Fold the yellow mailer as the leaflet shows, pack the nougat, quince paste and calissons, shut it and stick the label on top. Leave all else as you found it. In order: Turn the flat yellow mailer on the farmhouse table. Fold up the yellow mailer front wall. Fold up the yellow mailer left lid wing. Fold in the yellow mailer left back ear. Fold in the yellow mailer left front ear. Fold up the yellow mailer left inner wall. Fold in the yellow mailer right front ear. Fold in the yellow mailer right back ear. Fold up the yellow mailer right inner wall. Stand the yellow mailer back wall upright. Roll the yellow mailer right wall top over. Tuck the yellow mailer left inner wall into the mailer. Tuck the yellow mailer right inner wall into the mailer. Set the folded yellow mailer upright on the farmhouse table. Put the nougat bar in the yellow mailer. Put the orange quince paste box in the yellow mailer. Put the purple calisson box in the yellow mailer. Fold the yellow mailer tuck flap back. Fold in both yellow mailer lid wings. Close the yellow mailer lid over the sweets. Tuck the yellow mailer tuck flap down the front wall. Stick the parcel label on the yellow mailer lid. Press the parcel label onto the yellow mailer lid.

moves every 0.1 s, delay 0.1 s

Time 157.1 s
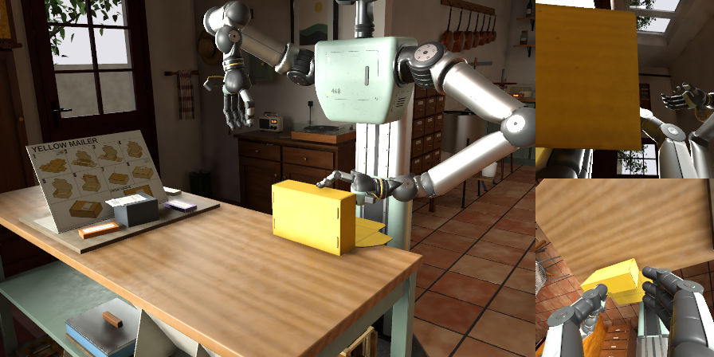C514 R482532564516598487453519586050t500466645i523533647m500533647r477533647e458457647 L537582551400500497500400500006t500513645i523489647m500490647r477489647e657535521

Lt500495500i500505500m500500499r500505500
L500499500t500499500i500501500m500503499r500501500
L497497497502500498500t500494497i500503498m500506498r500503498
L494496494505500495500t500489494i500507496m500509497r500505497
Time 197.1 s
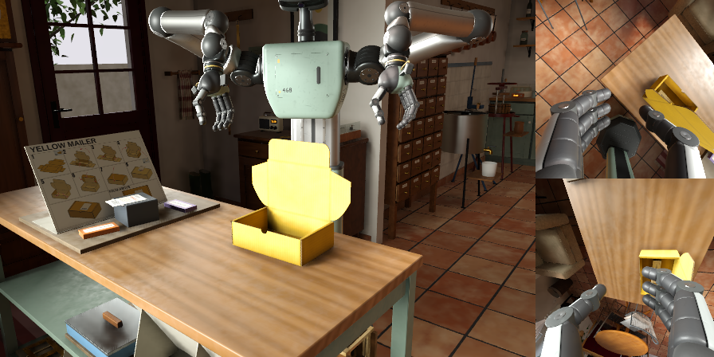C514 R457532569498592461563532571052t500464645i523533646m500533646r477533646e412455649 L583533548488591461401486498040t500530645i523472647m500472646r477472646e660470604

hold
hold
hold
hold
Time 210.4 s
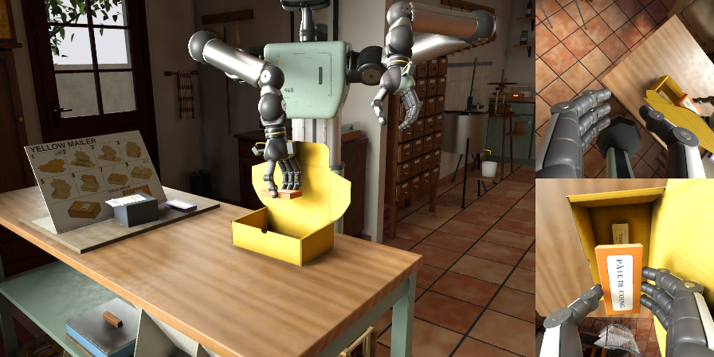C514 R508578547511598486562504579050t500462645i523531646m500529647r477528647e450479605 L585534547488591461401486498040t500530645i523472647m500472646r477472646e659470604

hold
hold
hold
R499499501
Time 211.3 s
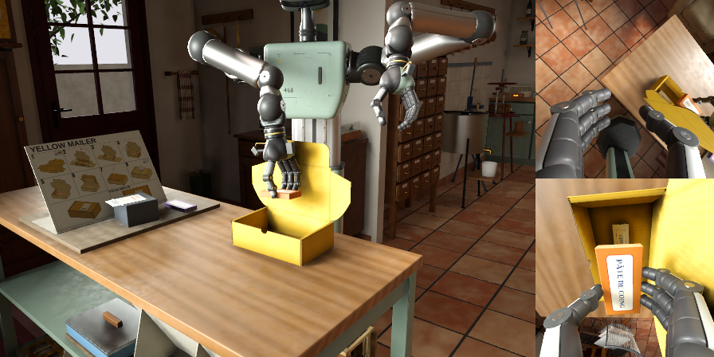C514 R508579547511598487562504579050t500462645i523531646m500529647r477528647e450479605 L585533547488591461401486498040t500530645i523472647m500472646r477472646e659470604

R498549496506500501500
R499543498503500500500
R499538501501500500500
R499532503e511520497
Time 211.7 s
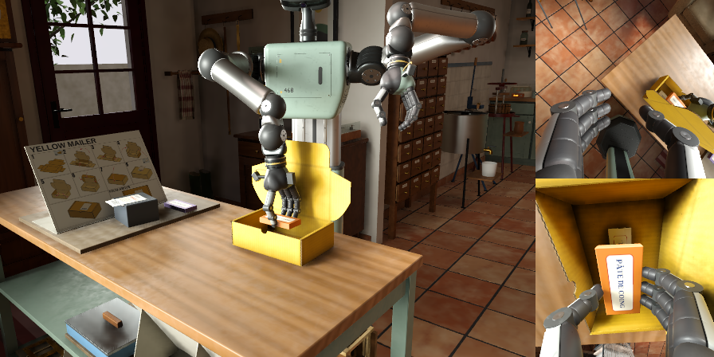C514 R507600545510599495562498579050t500462645i523531646m500529647r477528647e457492601 L585534546488591461401486498040t500530645i523472647m500472646r477472646e659470604

R500524502
R499516501
R499508502i500497499r500488498
R499501501
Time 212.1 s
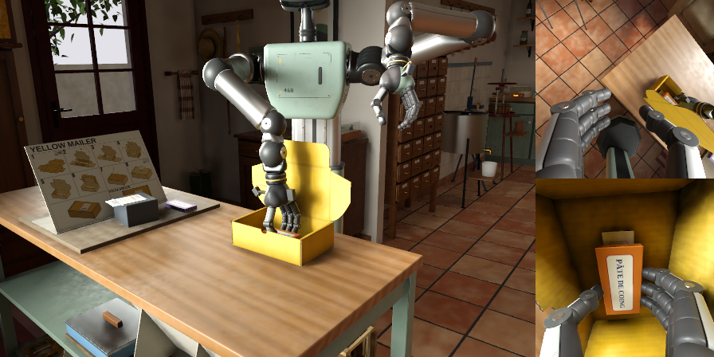C514 R507611545510599495562498579050t500462645i523531646m500529647r477528647e461499601 L585533547488591461401486498040t500530645i523472647m500472646r477472646e659470604

R500499501500500500500
hold
hold
Rt500512498i500498500m500490498r500491498
Rt500504500i500499500m500496500r500497500
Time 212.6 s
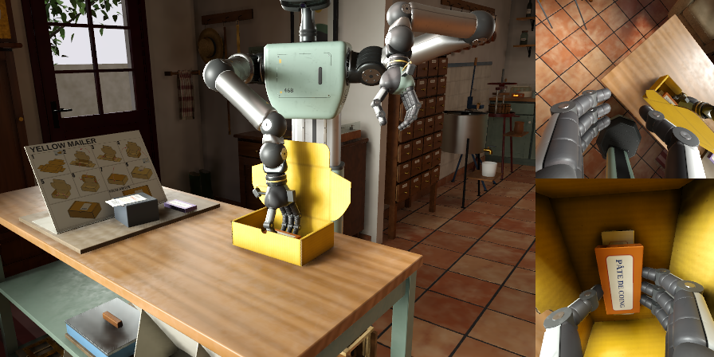C514 R507611545509599495562498579051t500461645i523531646m500529647r477529647e461500601 L585533547488591461401486498040t500530645i523472647m500472646r477472646e659470604

Rt500499500i500501500m500501500r500501500
hold
Ri500501500m500501500r500501500
Rt500499500i500502500m500501500r500501500
Rt500497500i500503500m500503500r500503500
Rt500493500i500508501m500508500r500508500
Rt500494500m500510500r500511500
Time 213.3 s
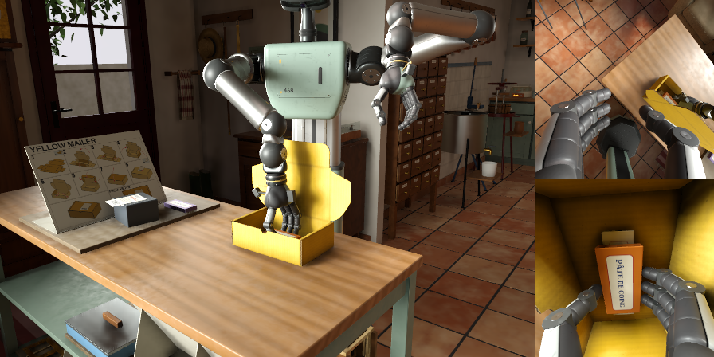C514 R507611545509599495562498579056t500458645i523534646m500532647r477531647e461500601 L585533547488591461401486498040t500530645i523472647m500472646r477472646e659470604

Rt500497500r500509499
Rt500501500i500503500
hold
R499496501t500503500
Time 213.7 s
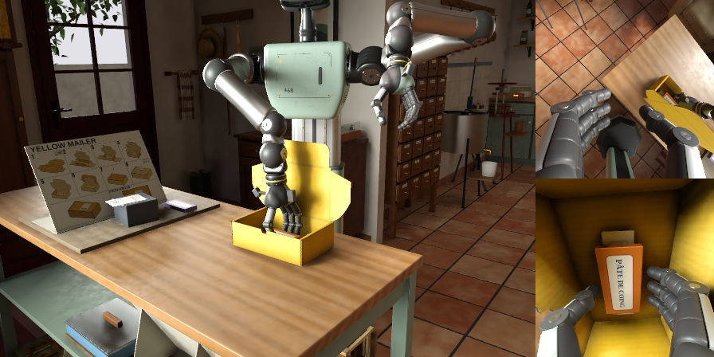C514 R507611545509599495562498579068t500455645i523540646m500541647r477541647e461500601 L585533547488591461401486498040t500530645i523472647m500472646r477472646e659470604

R499483501
R499467502498500500500
R498451502496500499500
R499439502494500498500
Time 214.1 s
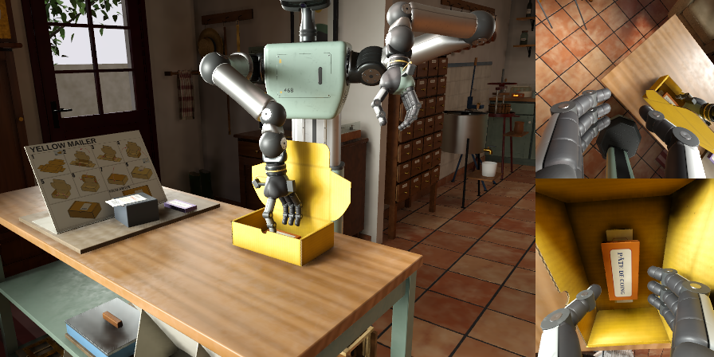C514 R507601545510599493562500579067t500457645i523541646m500541647r477541646e459495601 L585534546488591461401486498040t500530645i523472647m500472646r477472646e659470604

R499436502492500499500
R499435502492500499500e482459513
R499436502493500498500e485461514
R500435502493500498500e486464516
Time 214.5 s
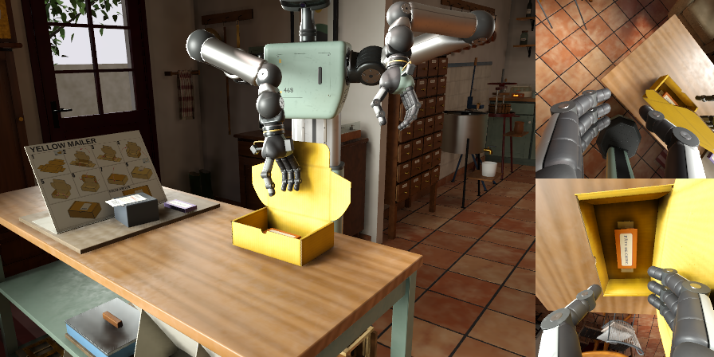C514 R507573546511597481562508578067t500457645i523541646m500541647r477541646e449478606 L585533547488591461401486498040t500530645i523472647m500472646r477472646e659470604

R499436502492500498500e488467517
R499437502492500498500e490468518
R499436502492500498500
R499440502493500499500
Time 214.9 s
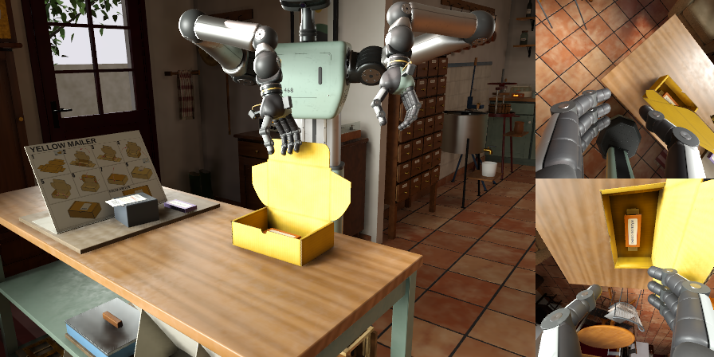C514 R507544546514594469562516577067t500457645i523541646m500541647r477541646e442462615 L585533547488591461401486498040t500530645i523472647m500472646r477472646e659470604

R499464502
R500488501499500500500
hold
hold
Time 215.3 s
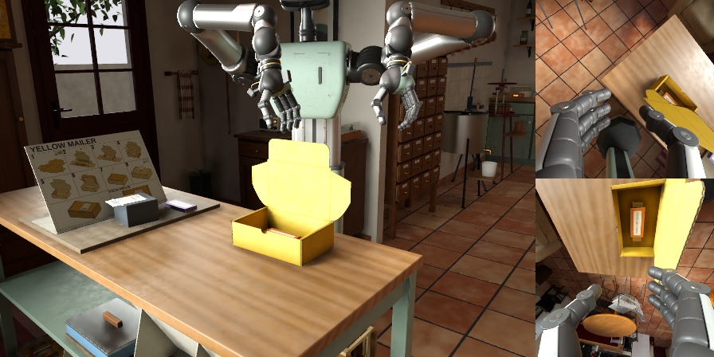C514 R507531546514592464562520576067t500457645i523541646m500541647r477541646e441454620 L585533547488591461401486498040t500530645i523472647m500472646r477472646e659470604

hold
hold
R498499503
hold
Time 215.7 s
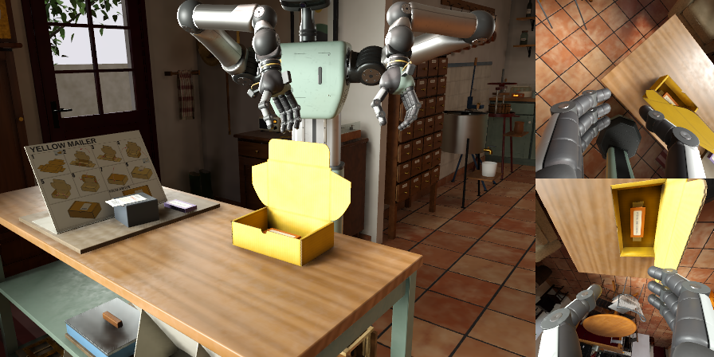C514 R507532546514592464562520576067t500457645i523541646m500541647r477541646e441455620 L585533547488591461401486498040t500530645i523472647m500472646r477472646e659470604

R499500502
hold
hold
hold
B499500497
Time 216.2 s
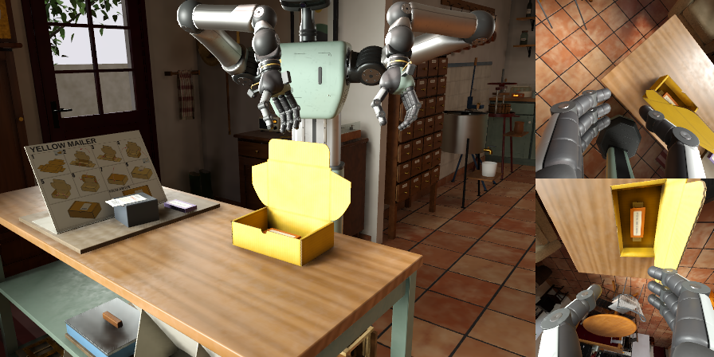C514 R507532546514592464562520576067t500457645i523541646m500541647r477541646e440455620 L585533547488591461401486498040t500530645i523472647m500472646r477472646e659470604

B498499488
B496497475
B494496462
B491495451
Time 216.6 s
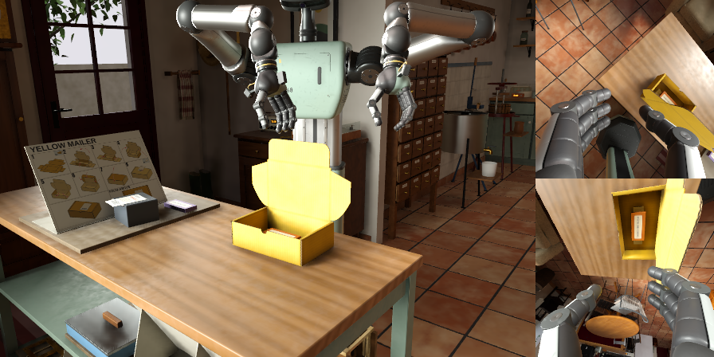C514 R502532548513592464565520573067t500457645i523541646m500541647r477541646e438455625 L580534546486591462401486501040t500530645i523472647m500472646r477472646e656470601

B489495442
B488494433
B488494428
B487494425
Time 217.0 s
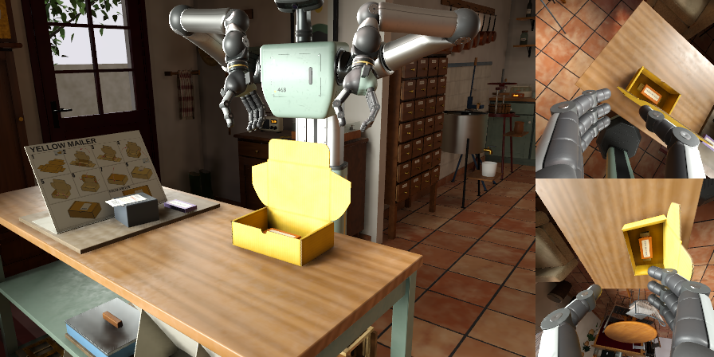C514 R477532562507592462577520561067t500457645i523541646m500541647r477541646e428455648 L554533546480591464403486518040t500530645i523472647m500472646r477472646e639470587

B487494426
B487493427
B488494433
B489495438
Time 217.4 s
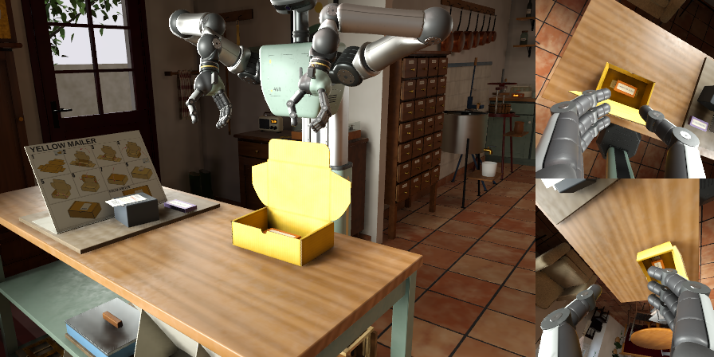C514 R451532585498592462588520542067t500457645i523541646m500541647r477541646e422455680 L521533553473591470409486540040t500530645i523472647m500472646r477472646e613470574

B491496448
B493496460
B495497471
B498498483
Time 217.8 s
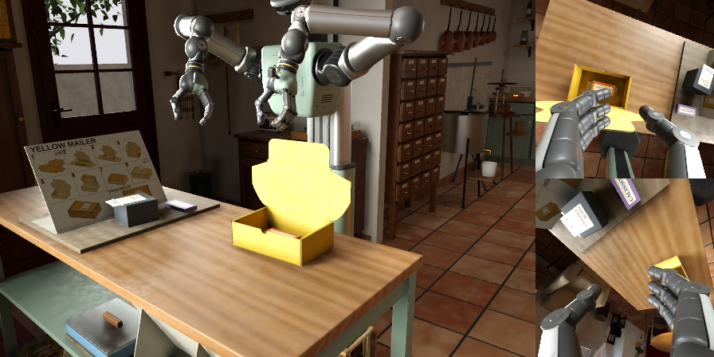C514 R435532606492592462594520528067t500457645i523541646m500541647r477541646e422455704 L499533563468591475417486554040t500530645i523472647m500472646r477472646e594470568

hold
hold
hold
hold
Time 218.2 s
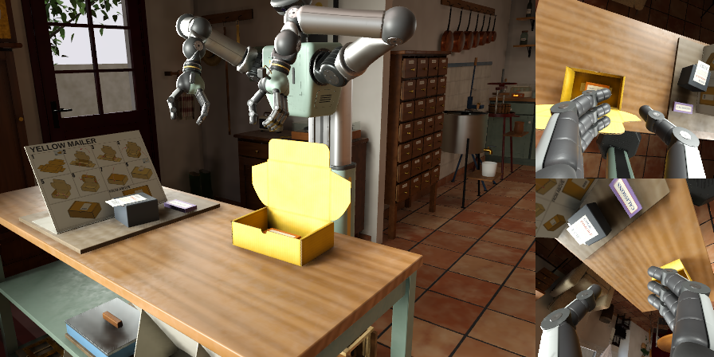C514 R432532610491592463595520525067t500457645i523541646m500541647r477541646e422455708 L495534564467591476419486556040t500530645i523472647m500472646r477472646e589470567

hold
hold
hold
hold
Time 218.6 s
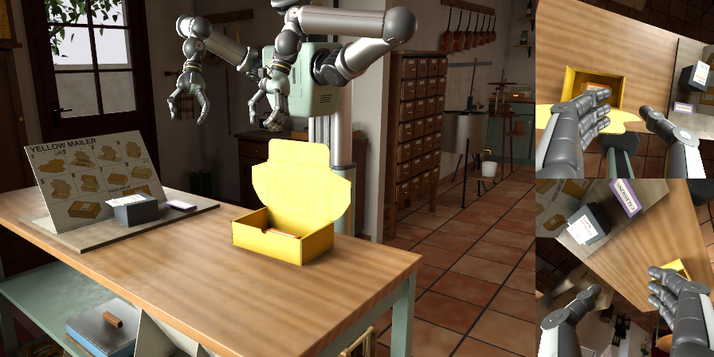C514 R432532610491592463595520525067t500457645i523541646m500541647r477541646e422455708 L496533564467591476419486556040t500530645i523472647m500472646r477472646e590470567

hold
hold
R496510506502496499500t500497500i500504500m500503499r500503500
R491522510504492499500m500504499r500504500
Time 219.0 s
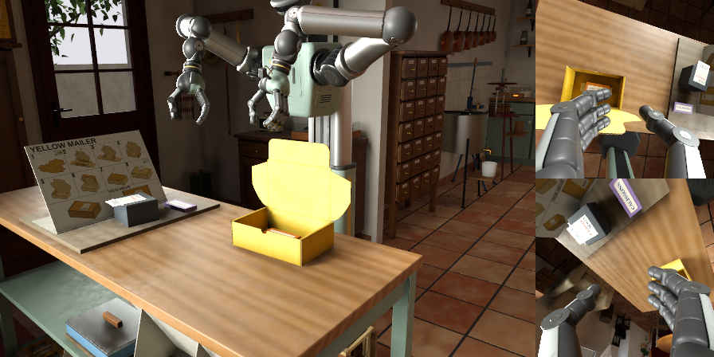C514 R432532610491592463595520525067t500457645i523541646m500541647r477541646e422455708 L495533564467591476419486556040t500530645i523472647m500472646r477472646e590470567

R488526511505491499500t500497500
R488525510505491498500t500498500m500502500
R489526511505491498500
R490526511504491498500
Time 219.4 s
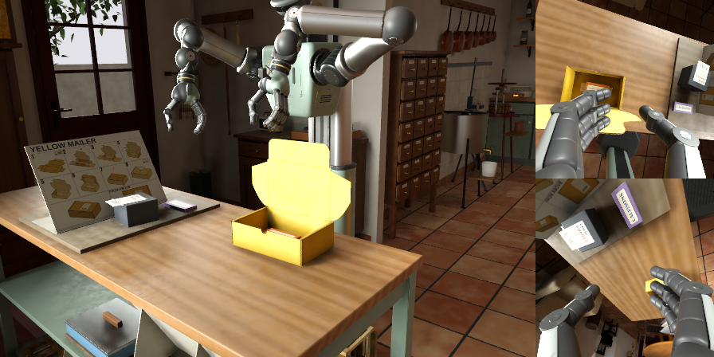C514 R428543614497595469591515538073t500454645i523544646m500545646r477545646e419460709 L495533564467591476419486556040t500530645i523472647m500472646r477472646e590470567

R490525511504491498500
R490526512504491498500
R490525511504490498500e497510497
R490526512504490497500e498510496
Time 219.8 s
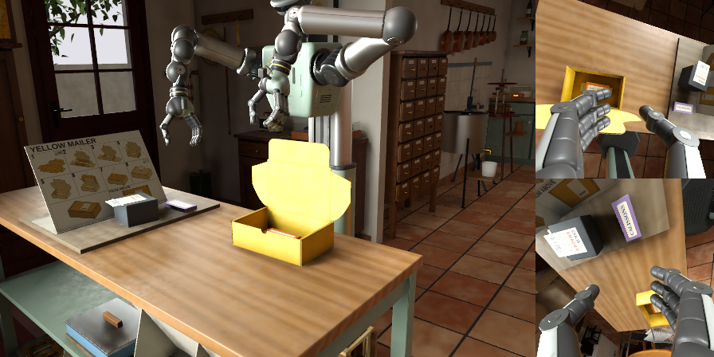C514 R423554618504597475585510551073t500454645i523544646m500545646r477545646e416466709 L496533564467591476419486556040t500530645i523472647m500472646r477472646e590470567

R490525512503491497500
R490526512503491497500
R490525512503491497500
R490526512502490497500
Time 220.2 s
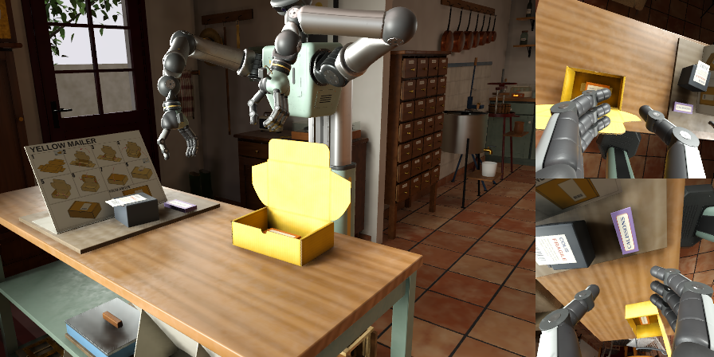C514 R419566623512598482577502564073t500454645i523544646m500545646r477545646e415471708 L495533564467591476419486556040t500530645i523472647m500472646r477472646e590470567

R491526512502490497500
R492523512502491497500
R495513508501495499500
hold
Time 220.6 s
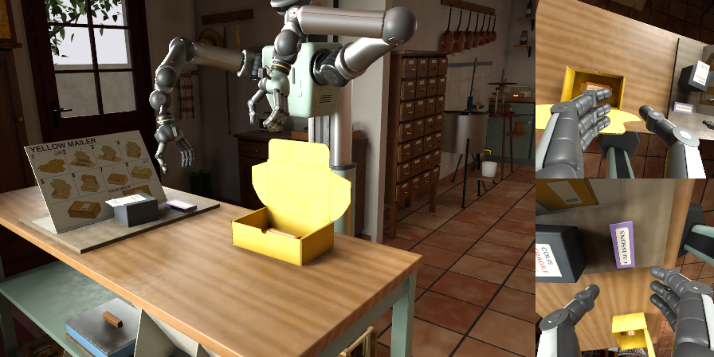C514 R415578628519597487567496574073t500454645i523544646m500545646r477545646e414477706 L495533564467591476419486556040t500530645i523472647m500472646r477472646e590470567

R501500502
R501499502500500500500
hold
R500502501
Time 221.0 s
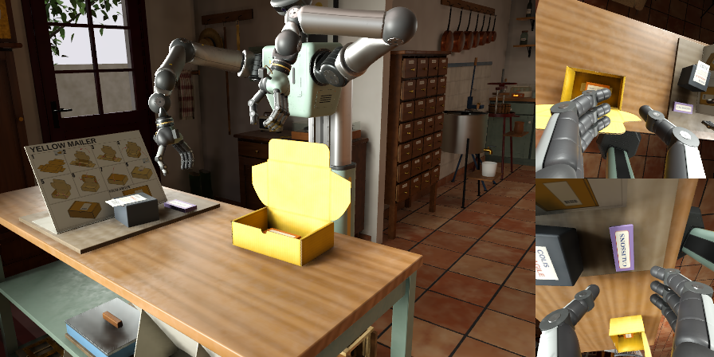C514 R415579628519597488566496575073t500454645i523544646m500545646r477545646e414477706 L496533564467591476419486556040t500530645i523472647m500472646r477472646e590470567

R501516501
R502531502501500500500
R503537503
R503537502
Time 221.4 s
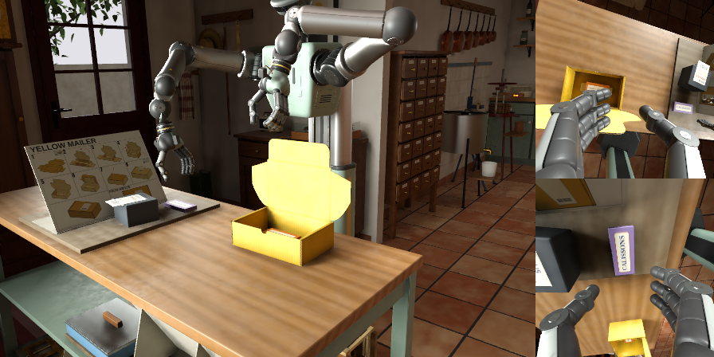C514 R415586628520597489566495575073t500454645i523544646m500545646r477545646e414482704 L495533564467591476419486556040t500530645i523472647m500472646r477472646e590470567

R503537502500500501500
R503537503e504523489
R502530502e505517490
R502522502500500500500e503515492
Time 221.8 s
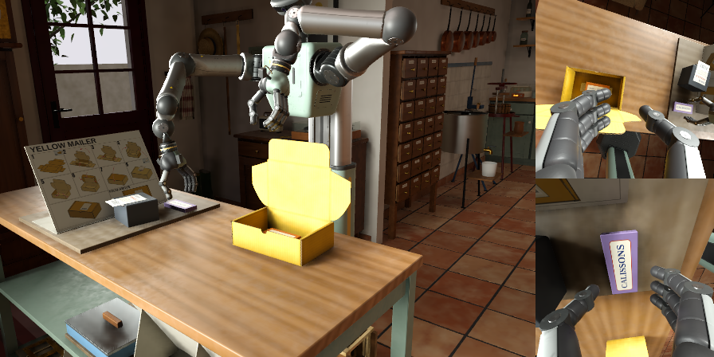C514 R416603628519598490566495575073t500454645i523544646m500545646r477545646e414492700 L495533564467591476419486556040t500530645i523472647m500472646r477472646e590470567

R501517502e502518496
R500513501e500519497
R500507501e501513499
R500502502
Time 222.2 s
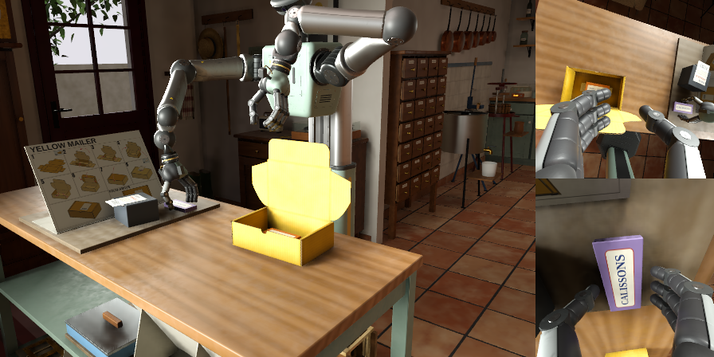C514 R417612628519598490566495575073t500454645i523544646m500545646r477545646e415499698 L495534564467591476419486556040t500530645i523472647m500472646r477472646e590470567

hold
Rt500499500
Rt500502500i500498500m500498500r500498500
Rt500505500i500495500m500495500r500495500
hold
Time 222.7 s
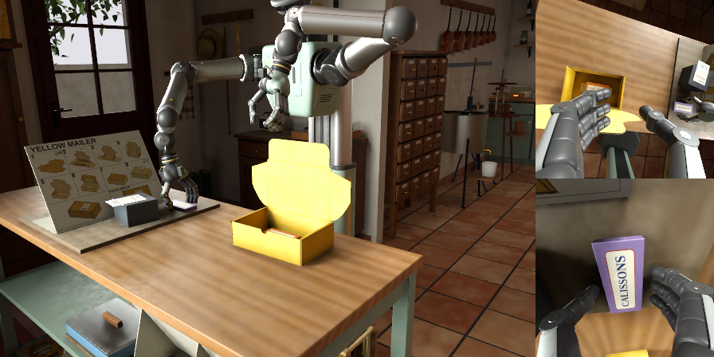C514 R417612628519598490566495575073t500454645i523545646m500545646r477545646e415500699 L496533564467591476419486556040t500530645i523472647m500472646r477472646e590470567

Rt500505500m500495500r500495500
Rt500505500i500495500m500495500r500495500
Rt500505500i500495500m500495500r500495500
Rt500505500m500495500r500495500
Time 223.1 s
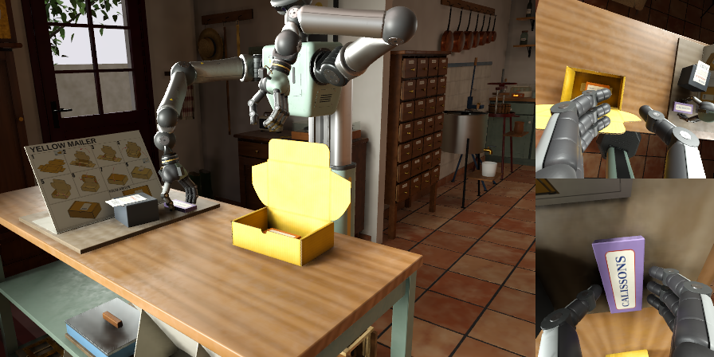C514 R416612628519598490566495575064t500458645i523542646m500539646r477539646e415500699 L495533564467591476419486556040t500530645i523472647m500472646r477472646e590470567

Rt500505500i500495500m500495500r500495500
Rt500505500i500495500m500495500r500495500
Rt500505500m500495500r500495500
Rt500505500i500495500m500495500r500495500
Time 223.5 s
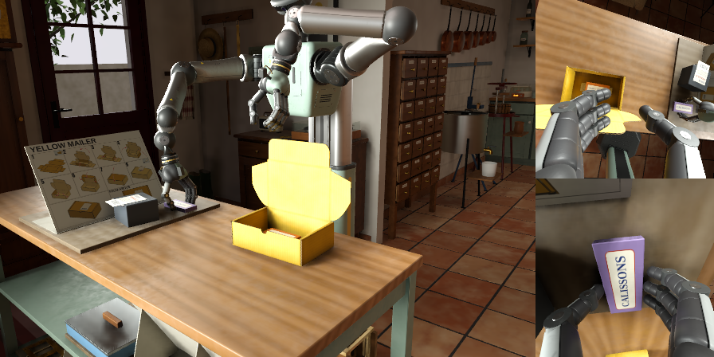C514 R416612628519598490566495575054t500462645i523540646m500534646r477534646e415500699 L496533564467591476419486556040t500530645i523472647m500472646r477472646e590470567

Rt500500501m500501500r500499500
Ri500495500m500501500r500501500
hold
Ri500495501
hold
Rt500500499i500495500
Ri500495500
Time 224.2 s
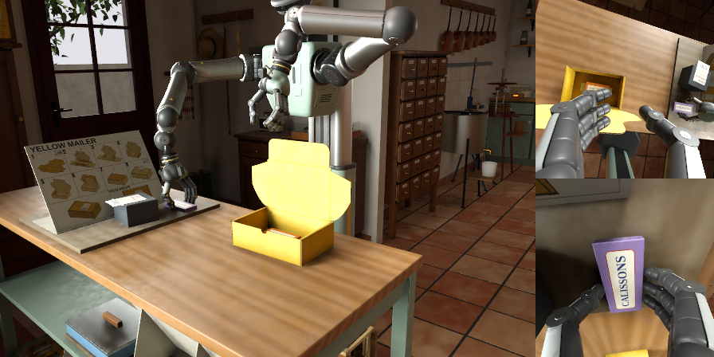C514 R416612628519598490566495575054t500462646i523535647m500534647r477533647e415500699 L496533564467591476419486556040t500530645i523472647m500472646r477472646e590470567

hold
Ri500495500
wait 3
Ri500499500
Rt500506500i500497500m500497500r500497500
Rt500513498i500493499m500493499r500494499
R500498501t500517497i500490499m500491499r500491499
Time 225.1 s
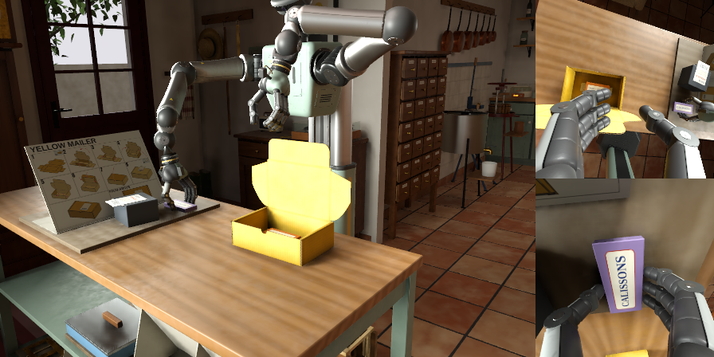C514 R417612629519598491566494575053t500462645i523535646m500534647r477533647e415500698 L496533564467591476419486556040t500530645i523472647m500472646r477472646e590470567

R500485501m500491498r500491498
R500467502497500500500t500516496i500490498m500489498r500490498
R500449502495501499500t500516496i500489498m500487497r500494499
R501438502494500499500
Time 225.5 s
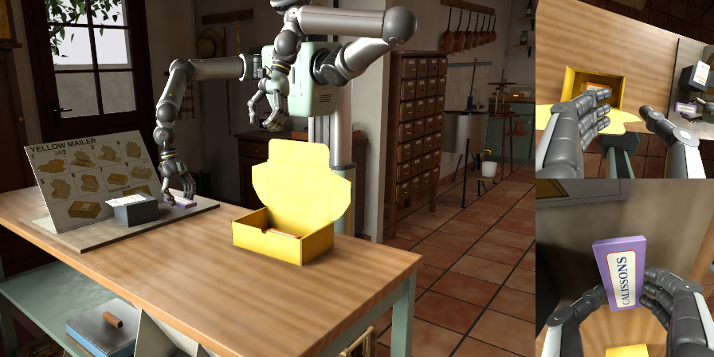C514 R416605628519598489566496575050t500465645i523533647m500533647r477528646e413496701 L495534564467591476419486556040t500530645i523472647m500472646r477472646e590470567

R500433503494500499500
R500434502494500498500e497465523
R500434501494500498500
R500435501494500498500
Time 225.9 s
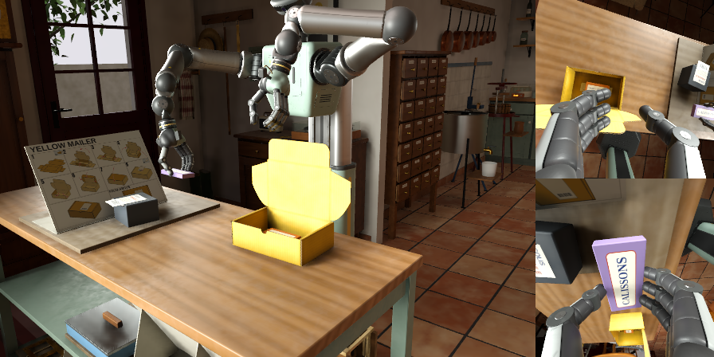C514 R416577629520596480566502575050t500465644i523532646m500533647r477528646e410480714 L496533565467591476419486556040t500530645i523472647m500472646r477472646e590470567

R500435502494500499500
R500434502494500499500
R500436502495500498500e507473516
R500439502495499498500
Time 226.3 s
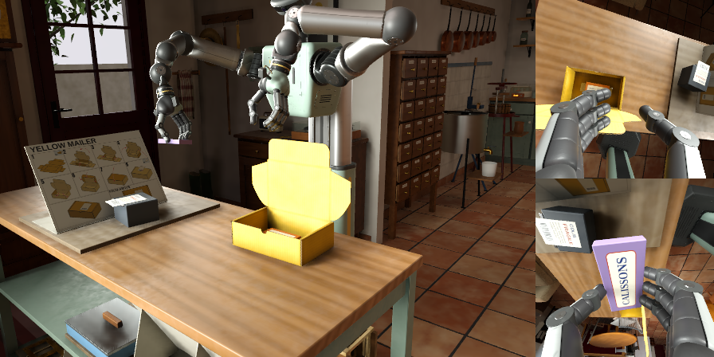C514 R417549629521593471566508574050t500465644i523532646m500533647r477528646e411468725 L495533564467591476419486556040t500530645i523472647m500472646r477472646e590470567

R500462502497499499500
R500487501
hold
hold
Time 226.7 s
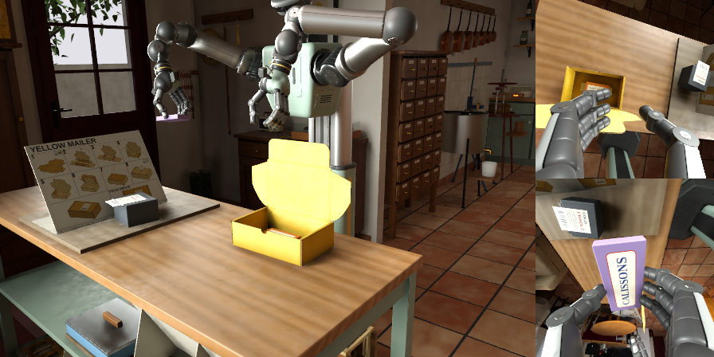C514 R417532629523591466566511574050t500465644i523532646m500533647r477528646e413461729 L496533565467591476419486556040t500530645i523472647m500472646r477472646e590470567

hold
hold
R501499502
R501499501
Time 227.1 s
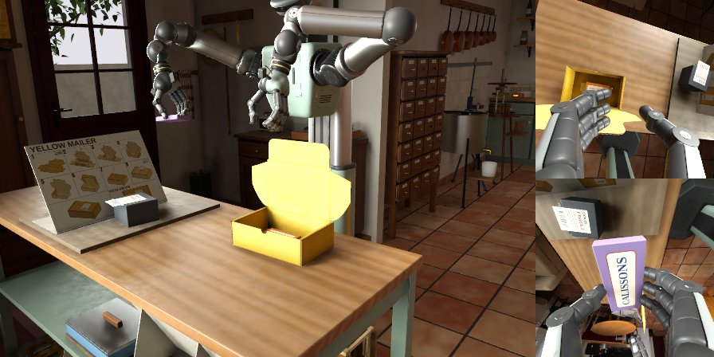C514 R416532629523591466566511574050t500465644i523532646m500533647r477528646e413461729 L495533564467591476419486556040t500530645i523472647m500472646r477472646e590470567

hold
hold
hold
hold
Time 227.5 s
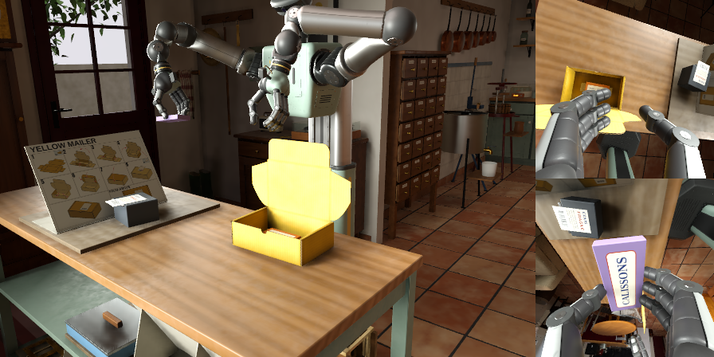C514 R417532629523591466566511574050t500465644i523532646m500533647r477528646e413461728 L495533564467591476419486556040t500530645i523472647m500472646r477472646e590470567

B500502501
B499510504
B498520508
B496531512
